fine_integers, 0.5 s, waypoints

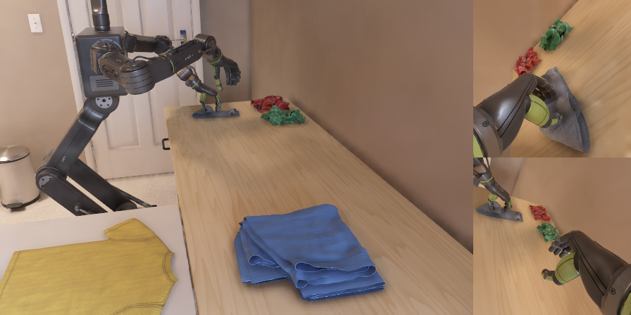R 476 -232 1031, 12 13 -98, 69 71 18, 43, tips 15 18 124, 21 76 125, 4 76 125, -12 76 122, -28 78 109. L 468 155 812, 9 0 -100, -99 12 -9, 40, tips 15 -18 124, 21 -73 125, 4 -72 125, -13 -73 122, -27 -75 109. Base. Camera 227 -1776 1423, 17 90 -41, 98 -19 -2
47609,-23175,103062,11515,28441,2529,4274,1513,1790,12434,2101,7560,12492,430,7569,12481,-1237,7586,12179,-2785,7824,10941,46767,15457,81223,-20319,23023,-897,3959,1530,-1785,12389,2107,-7264,12543,433,-7225,12492,-1263,-7305,12171,-2743,-7487,10932,0,0,0

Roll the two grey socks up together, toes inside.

47626,-23170,103054,11509,28438,2526,4278,1519,1780,12407,2095,7626,12470,426,7650,12479,-1248,7559,12163,-2777,7831,10937,46787,15460,81132,-20295,23009,-926,3475,1512,-2305,12491,2111,-7257,12545,437,-7217,12496,-1306,-7277,12229,-2714,-7497,10881,-11,8,1
